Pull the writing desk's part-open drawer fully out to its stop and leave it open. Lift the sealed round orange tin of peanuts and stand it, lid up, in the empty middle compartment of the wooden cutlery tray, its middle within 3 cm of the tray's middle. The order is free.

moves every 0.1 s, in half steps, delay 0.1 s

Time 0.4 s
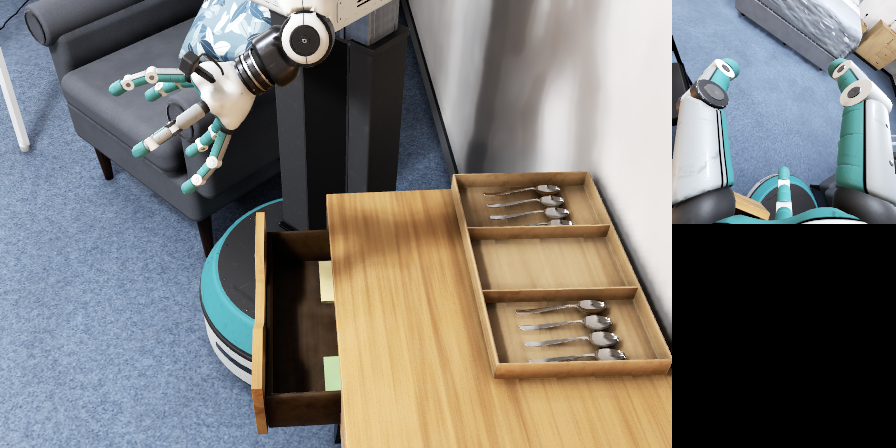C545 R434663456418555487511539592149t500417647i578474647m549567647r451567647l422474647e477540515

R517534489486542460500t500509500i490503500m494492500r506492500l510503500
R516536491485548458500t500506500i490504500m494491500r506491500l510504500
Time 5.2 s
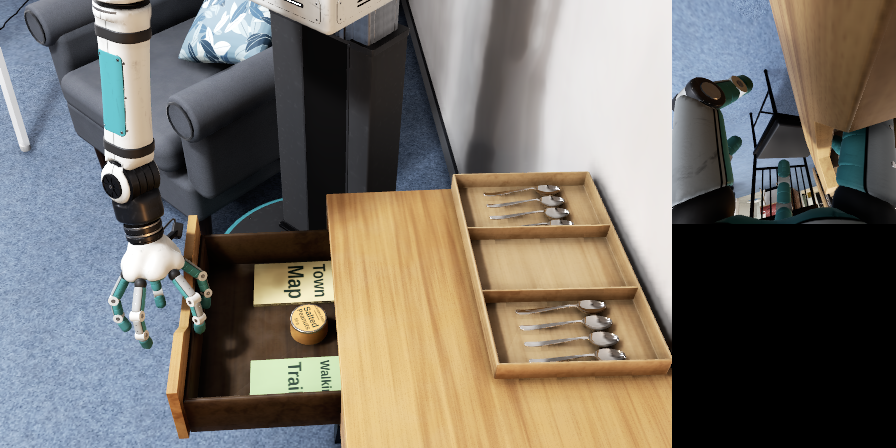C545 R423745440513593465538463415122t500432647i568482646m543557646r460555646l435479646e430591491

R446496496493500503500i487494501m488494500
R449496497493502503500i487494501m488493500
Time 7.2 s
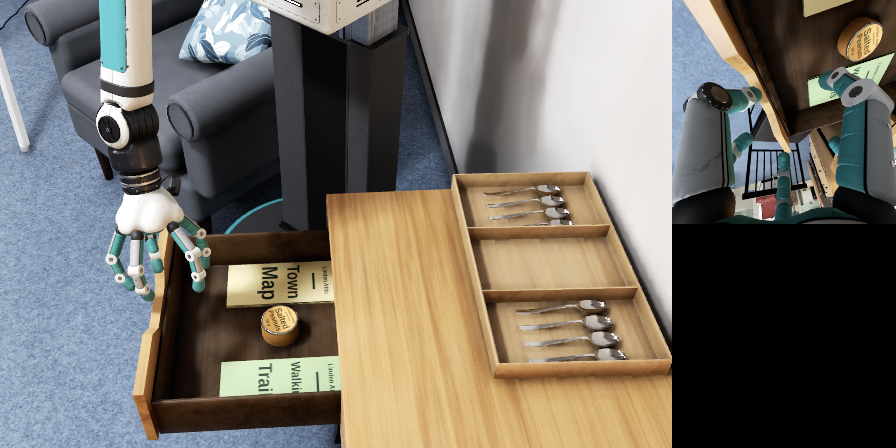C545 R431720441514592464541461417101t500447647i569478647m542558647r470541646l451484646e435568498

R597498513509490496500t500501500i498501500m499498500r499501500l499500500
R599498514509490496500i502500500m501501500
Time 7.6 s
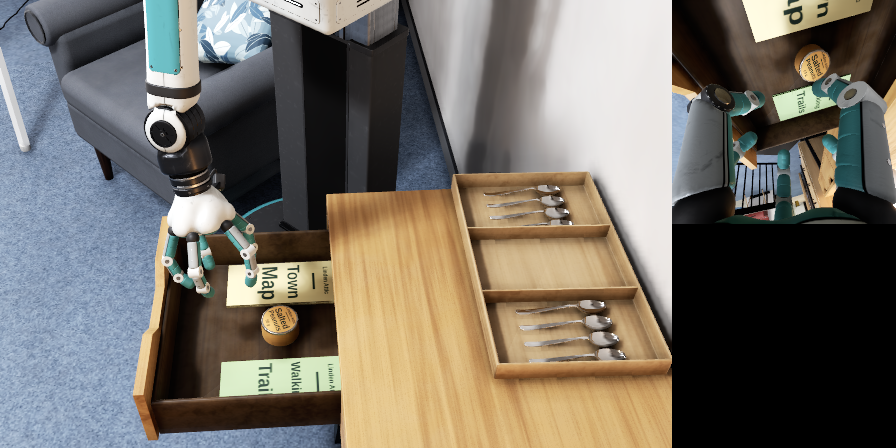C545 R452720443519594471545466418091t500450646i561480647m537551647r472538646l455486646e447566495

R593504514505492495500i492503499m495493499
R576526511505494495500i490504499m494491499
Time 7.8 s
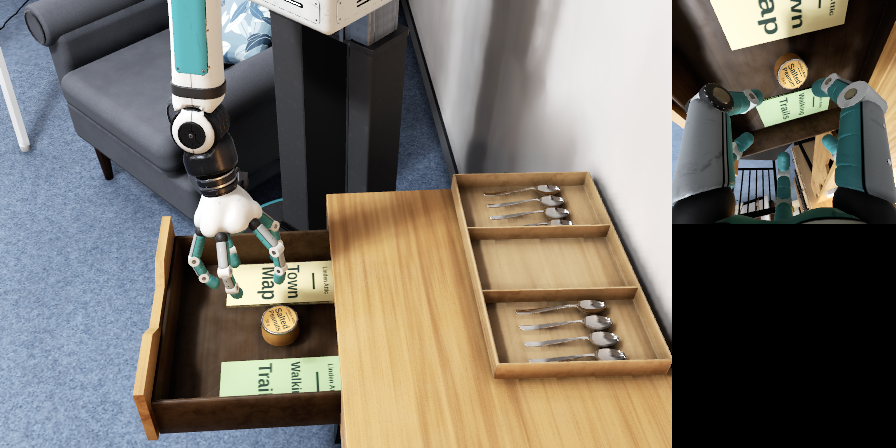C545 R465721444521594475548467419091t500449646i557481647m535548647r470541646l452485647e456565494

R552546507507496497500t500508499i490503499m494491499r507491498l511503498
R523548505t500520495i476508495m485480495r517477492l527508492
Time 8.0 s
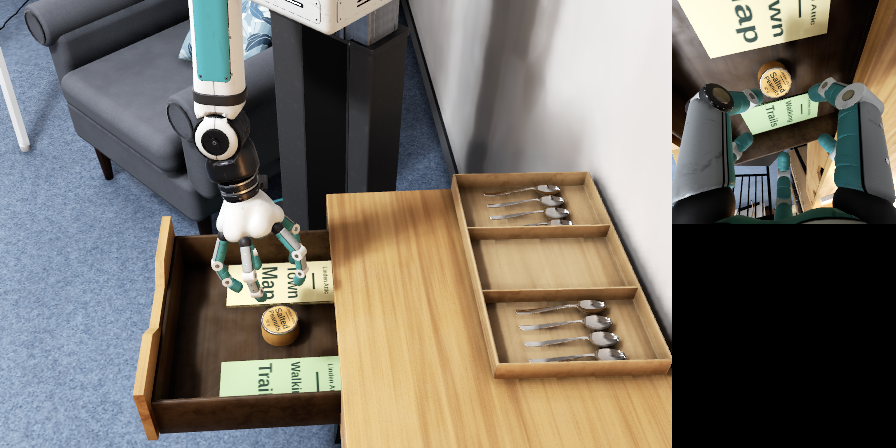C545 R470724445523595476549468419088t500449646i552483646m532544646r470541646l452485647e458567492

R505536503502498498500t500499500i499500500m500500501r499501500l498499500
R499518504t500496501i497501500m499498500r497504501l495499501
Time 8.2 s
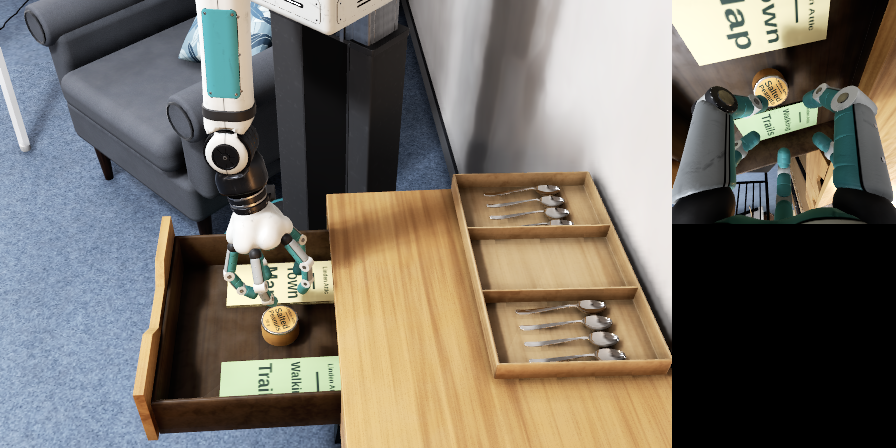C545 R472730445523595479549470418060t500462644i540487644m524533644r480528643l468489643e460573489

R500504502t500489503i507498502m505507502r491512504l485496504
Rt500494501i505498501m503504501r495507502l492497501
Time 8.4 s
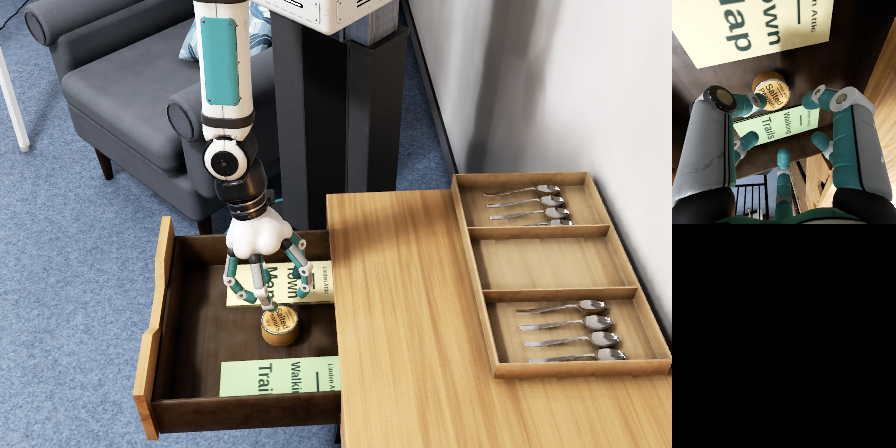C545 R472731445524595479549469419076t500453646i544486646m527537646r473536646l457486646e460574489

hold
Rl497499500
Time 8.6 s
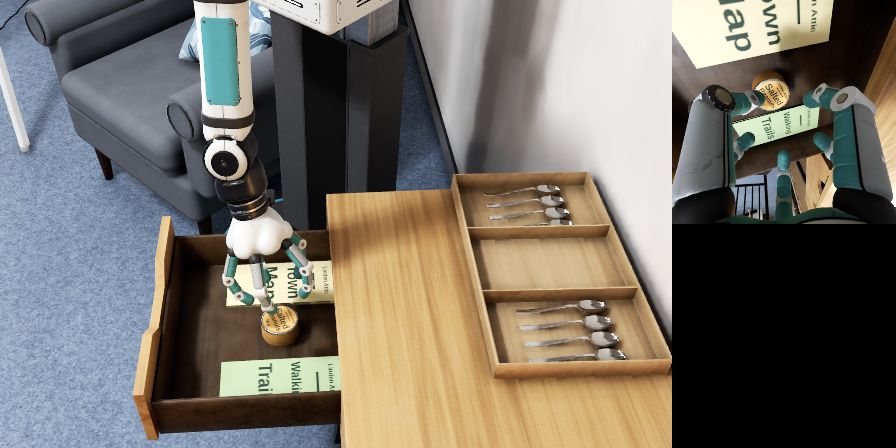C545 R472731445524595479549469419082t500450647i547485646m529540647r471539647l454485646e460574489

hold
R499498504
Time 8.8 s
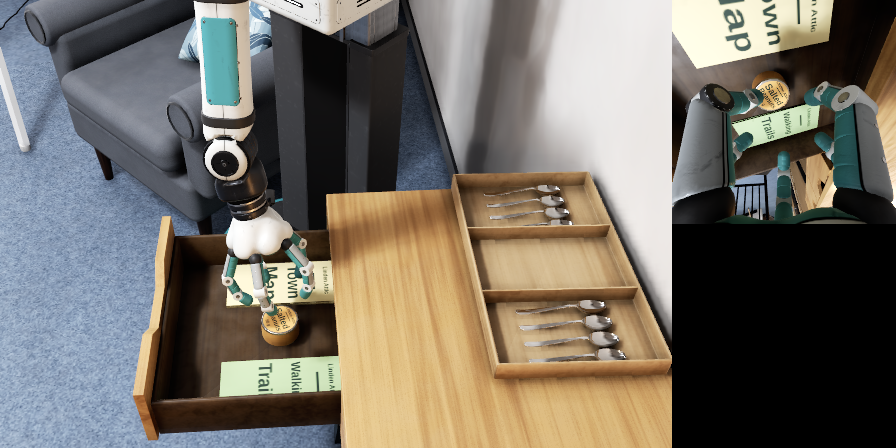C545 R472731445524595479549469419085t500449647i548484646m530541647r470541647l452484646e460574489

R499496506
hold
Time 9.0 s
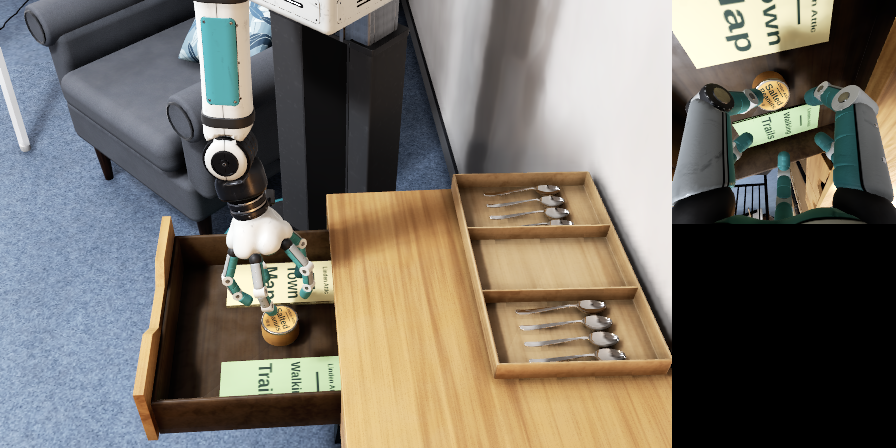C545 R472731445524595479549470419085t500449647i548484646m530541647r470541647l452484646e460574489

hold
R500500502
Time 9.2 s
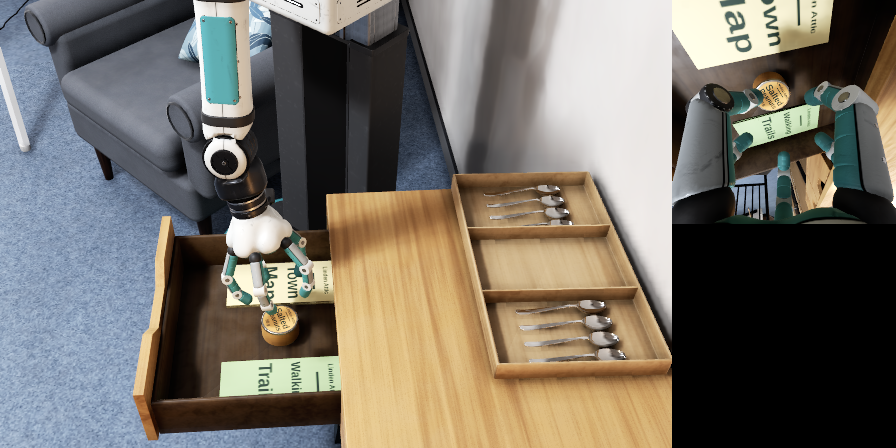C545 R472731445524595479549470419085t500449647i548484646m530541647r470541647l452484646e460574489

R500512502
R500526502
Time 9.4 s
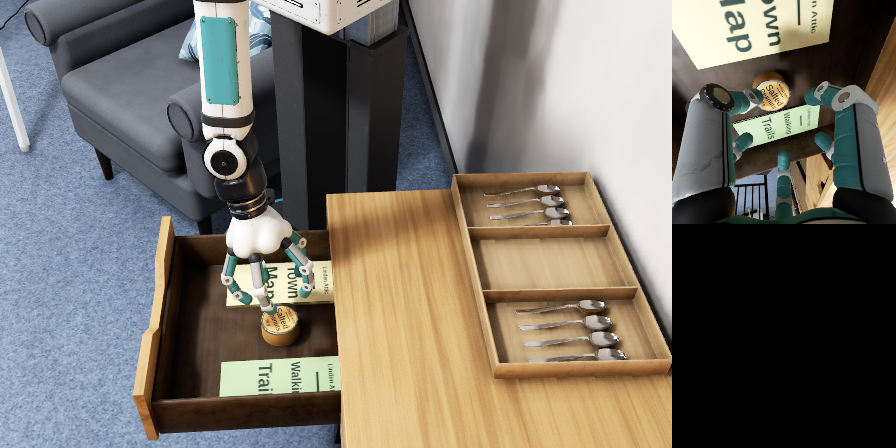C545 R472731445524595479549469419085t500449647i548484646m530541647r470541647l452484646e460574489

R497544503
R497554503
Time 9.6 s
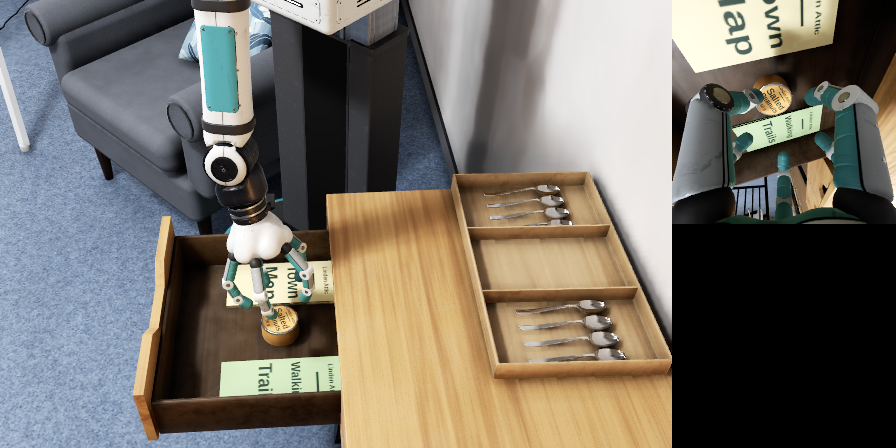C545 R472736445524595479549470419085t500449647i548484646m530541647r470541647l452484646e459579487

R497552503
R500542502
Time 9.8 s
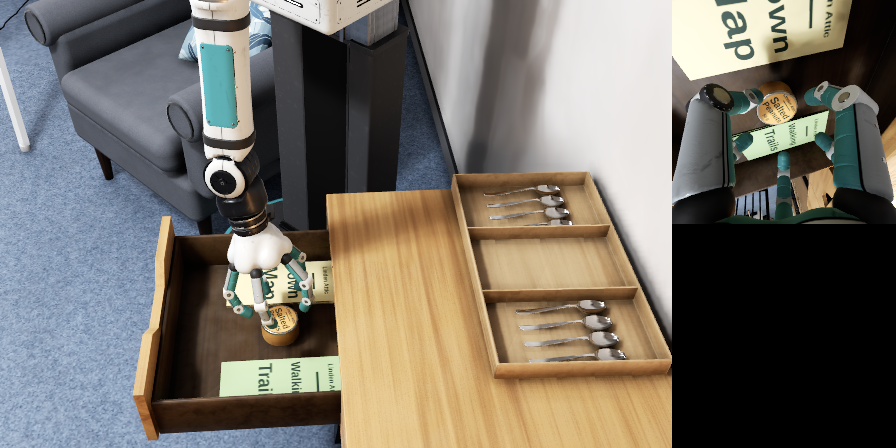C545 R471741446524595479549470419085t500449647i548484646m530541647r470541647l452484646e459582486

R500534502
R499532504
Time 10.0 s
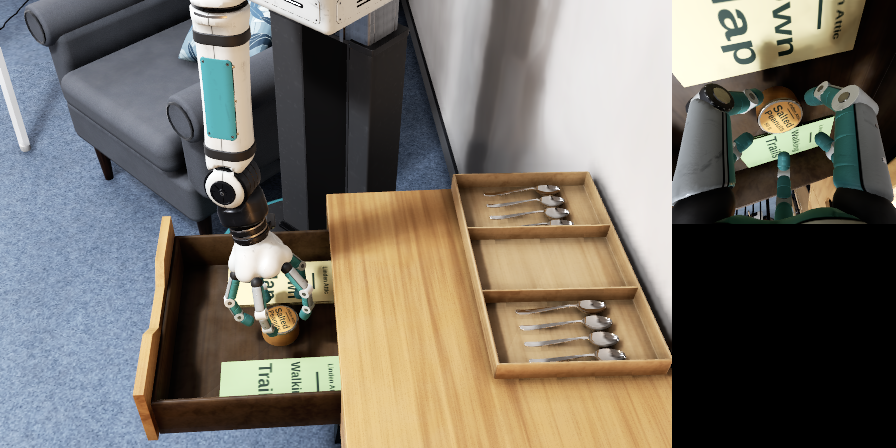C545 R471747446524595479549470419085t500449647i548484646m530541647r470541647l452484646e459588484

R500528502
R500522502
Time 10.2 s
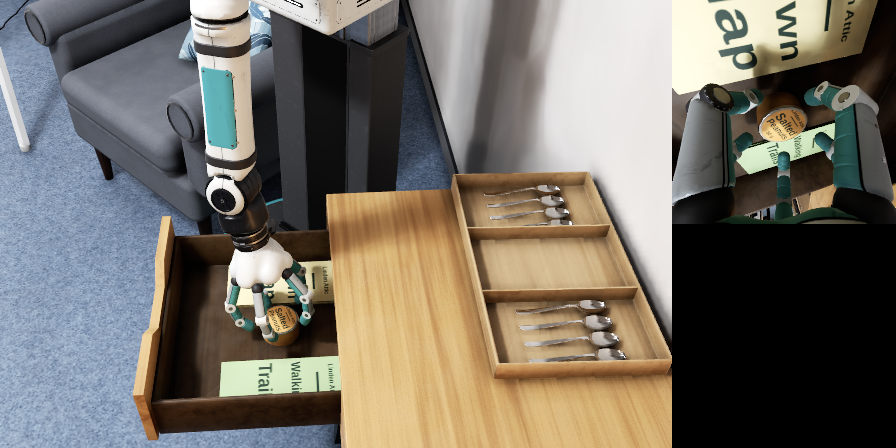C545 R471749446524595479549470419085t500449647i548484646m530541647r470541647l452484646e459590484

R500512502
hold
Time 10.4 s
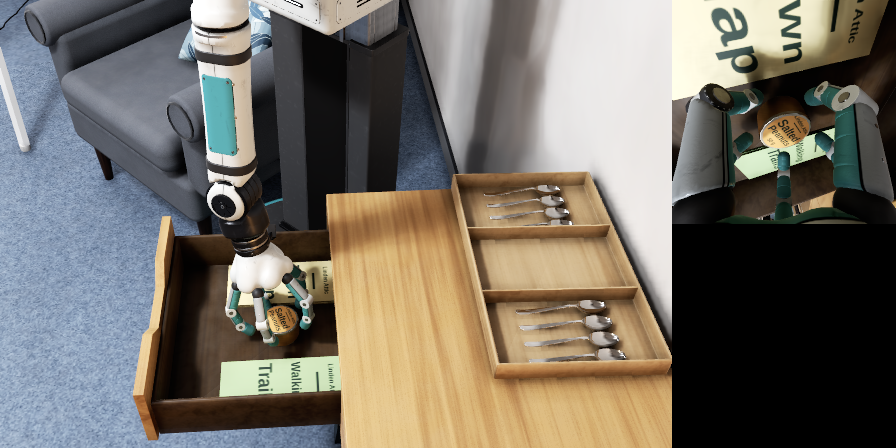C545 R471752445524595479549470419085t500449647i548484646m530541647r470541647l452484646e459593483

hold
hold
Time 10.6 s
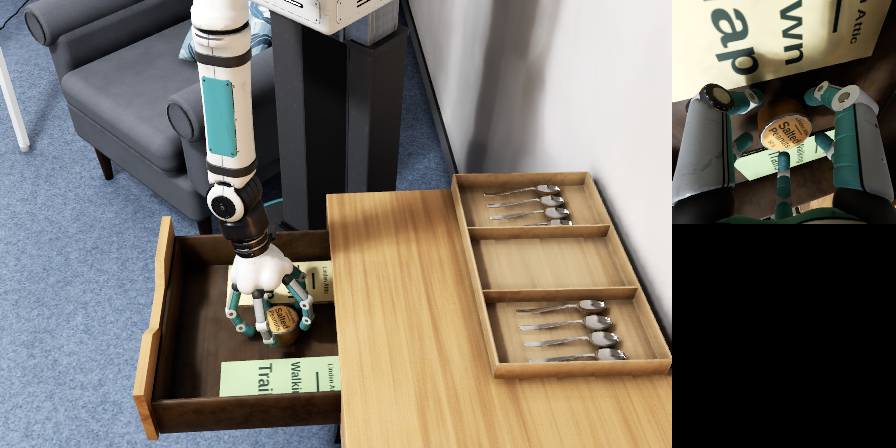C545 R471752446524595479549469419085t500449647i548484646m530541647r470541647l452484646e459593483

R502500502t500503500i497501500m498497500r502497500l503501500
Rt500505500i496502500m497496500r503496500l505501500
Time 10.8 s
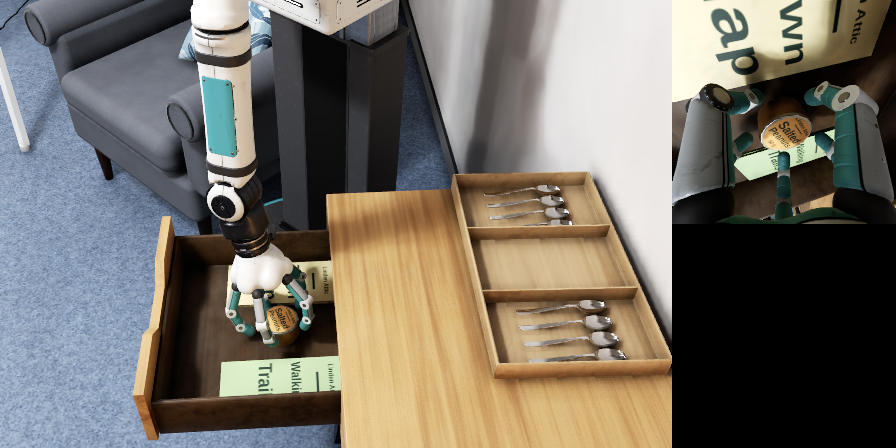C545 R471752446524595479549469419085t500449647i548484646m530541647r470541647l452484646e459593483

R500500502t500505500i496502500m497496500r503496500
Rt500505500i496501500m497496500r503496500l505501500
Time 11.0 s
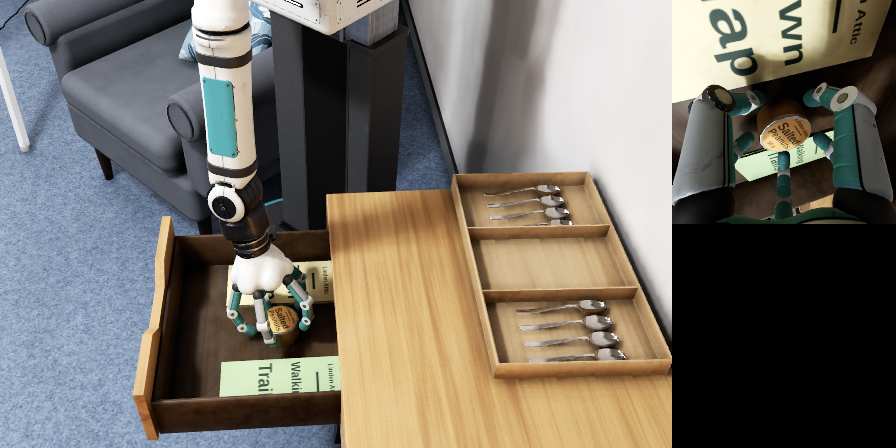C545 R471752446524595479549470419079t500452647i546485646m528538647r472538647l455485646e459594483

R500500502t500505500i495501500m497496500r503495500l504502500
Rt500505500m497496500r503495500l504502500
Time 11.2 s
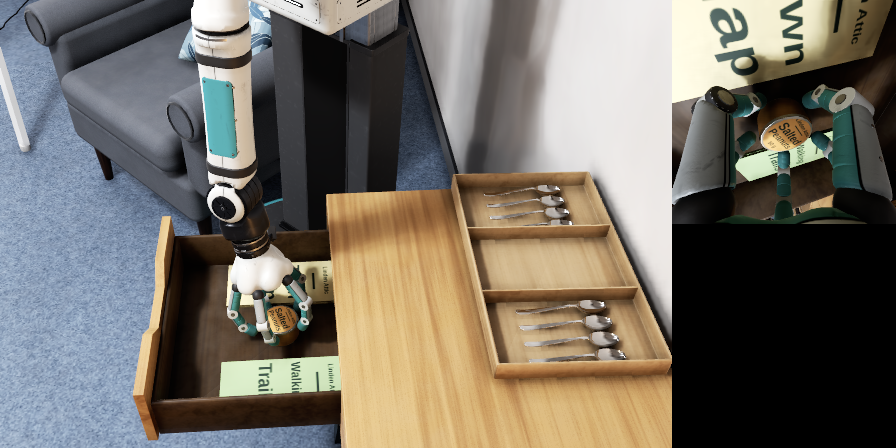C545 R471753445524595479549470419072t500456647i543486646m526535647r474535647l458486646e459594483

Rt500505500i496501500m497496500r503495500l504502500
R500500502t500505500i496502500m497496500r504496500l504501500
